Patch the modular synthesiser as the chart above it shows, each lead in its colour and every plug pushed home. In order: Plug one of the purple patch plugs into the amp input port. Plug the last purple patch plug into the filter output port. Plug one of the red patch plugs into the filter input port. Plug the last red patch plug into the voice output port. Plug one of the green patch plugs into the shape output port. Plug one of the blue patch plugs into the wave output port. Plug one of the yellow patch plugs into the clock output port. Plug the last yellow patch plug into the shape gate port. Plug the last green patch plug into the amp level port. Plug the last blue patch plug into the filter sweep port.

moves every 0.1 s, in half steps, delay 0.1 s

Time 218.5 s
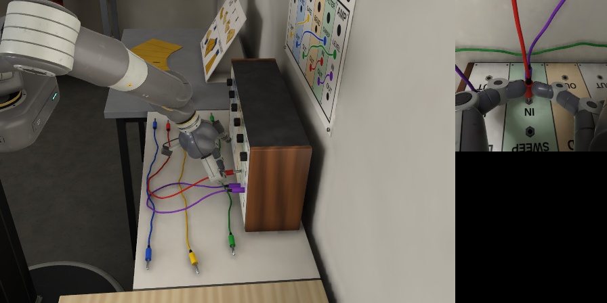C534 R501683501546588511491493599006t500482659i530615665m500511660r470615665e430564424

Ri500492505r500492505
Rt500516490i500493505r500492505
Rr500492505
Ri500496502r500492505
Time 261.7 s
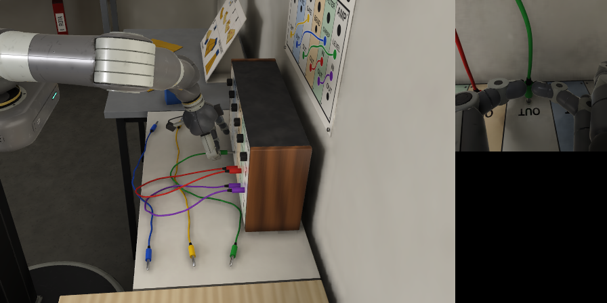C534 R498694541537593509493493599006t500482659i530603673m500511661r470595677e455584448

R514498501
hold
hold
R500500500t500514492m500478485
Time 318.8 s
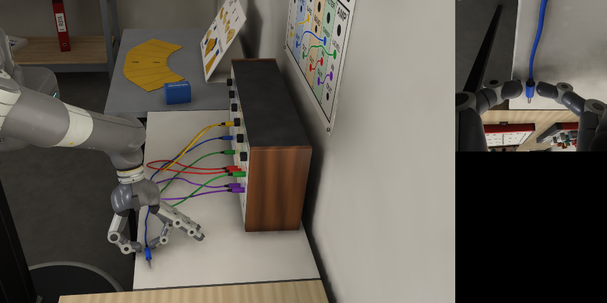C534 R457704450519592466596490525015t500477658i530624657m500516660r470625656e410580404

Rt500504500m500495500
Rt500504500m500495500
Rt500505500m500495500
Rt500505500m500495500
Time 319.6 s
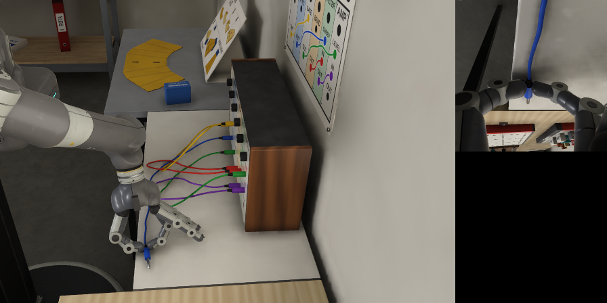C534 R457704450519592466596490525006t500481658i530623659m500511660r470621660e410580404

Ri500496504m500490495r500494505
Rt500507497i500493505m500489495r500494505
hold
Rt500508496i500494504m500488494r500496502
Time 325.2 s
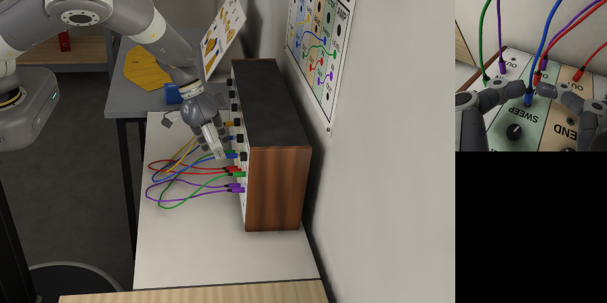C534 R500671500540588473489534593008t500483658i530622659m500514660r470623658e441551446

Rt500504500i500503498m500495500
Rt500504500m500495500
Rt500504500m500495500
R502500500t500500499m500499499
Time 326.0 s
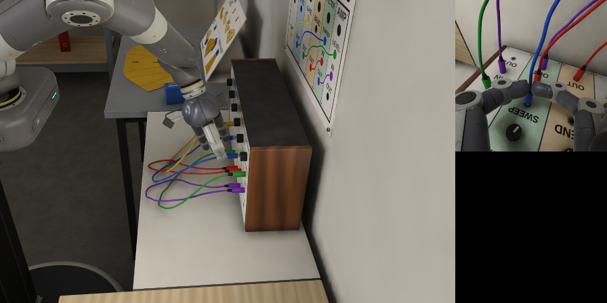C534 R501671500540588473488534593000t500486659i530620661m500509660r470620661e441551447

R528500501i500492506r500492506
R530498502500500500500i500492506r500492506
R522498501i500492505r500494504
Ri500492505r500498501
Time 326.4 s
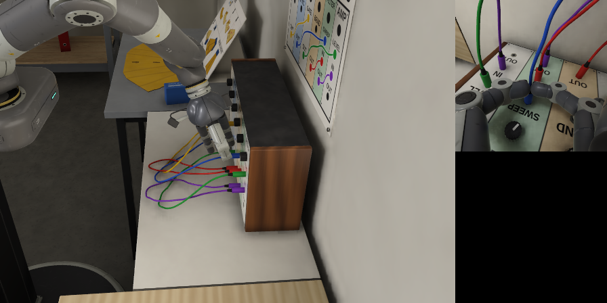C534 R504671501539588472488535593000t500486659i530610668m500509660r470608670e442552448

Ri500492505
Ri500492505
Ri500493504m500479487r500506496
R510500501t500506499i500502499m500490498r500506496
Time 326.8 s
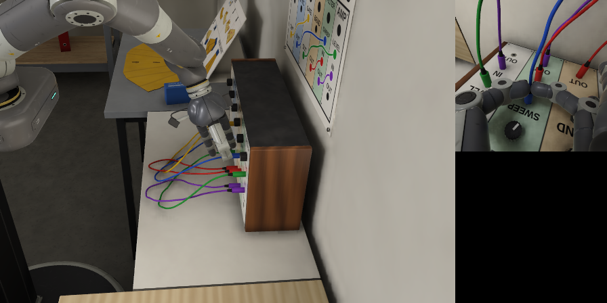C534 R504671501539588472488535593000t500486659i530601674m500509660r470604673e442552448

R506500500t500483513i500514491m500514512r500512492
R502500500t500468516i500520486m500530515r500518486
R498498500t500462516i500519486m500542516
R486488501i500513490m500529508r500510492e492492494
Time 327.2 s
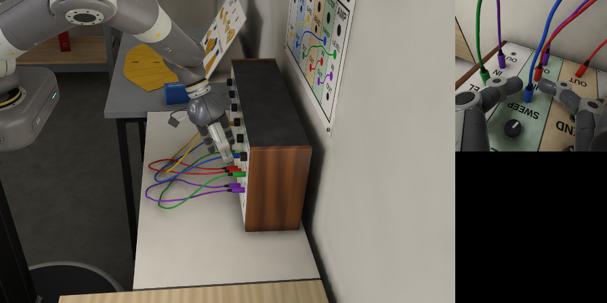C534 R504671501540588473488534593048t500463673i530618662m500534675r470617664e442551448

R472470505t500487503m500514503r500509492e482480493
R464452504r500505496e470464492
R462440508t500501498r500504496e460452492
R449438527506502498500r500503497e462456500
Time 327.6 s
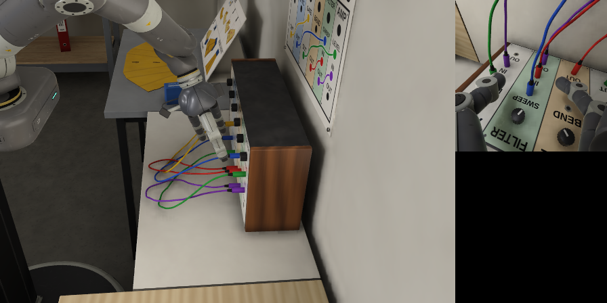C534 R496661502540588473488534593075t500449677i530625657m500548678r470623659e436544446

R435444557510506497500r500502498e474464507
R430460580514510495500e495482520
R431480595516510493500e514496531
R431488599518510493500e526502539
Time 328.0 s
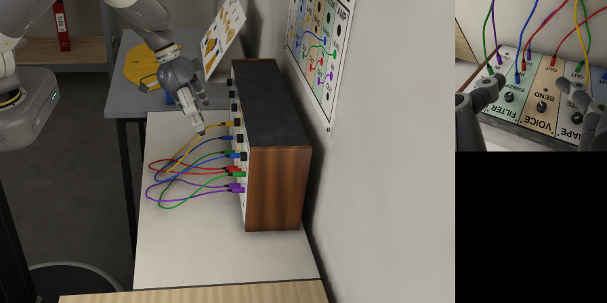C534 R482652519543588480495525597075t500450676i530625657m500548678r470625657e434539450

R431486601518510495500e532504548
R431486601518510495500e533506556
R431488599518510493500e533508564
R433490593518508493500e529506566
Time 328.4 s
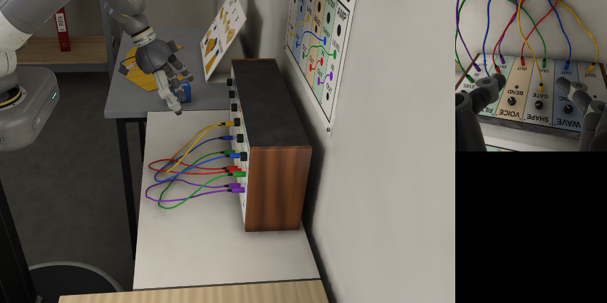C534 R466649541547588489504511599075t500450676i530625657m500548678r470625657e441540463

R441488585516506495500e525506565
R455490564512506497500
R470494542508504498500
R485498521
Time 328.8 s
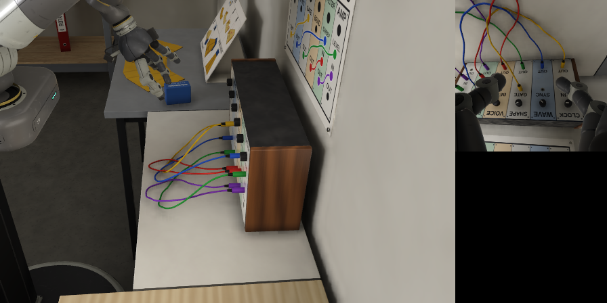C534 R456647556550587494509501600075t500450676i530625657m500548678r470625657e445541475

R496500506502500500500
hold
hold
hold
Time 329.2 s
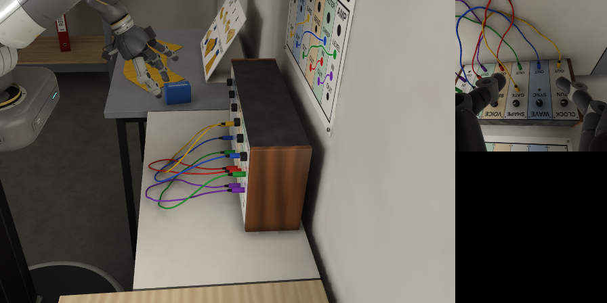C534 R455647557550587495509500600075t500450676i530625657m500548678r470625657e445541476

hold
hold
hold
hold
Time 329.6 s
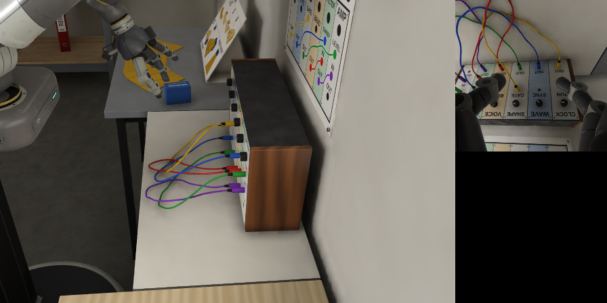C534 R455647557550587495509500600075t500450676i530625657m500548678r470625657e445541476

hold
hold
hold
hold
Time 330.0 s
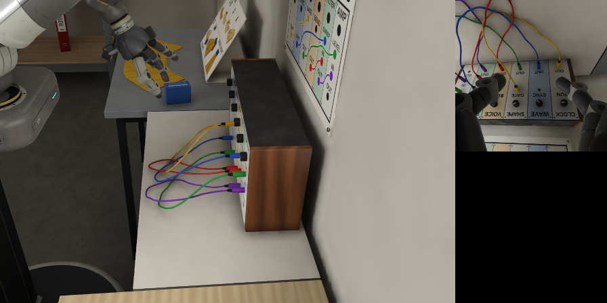C534 R455647557550587495509500600075t500450676i530625657m500548678r470625657e445541476

done
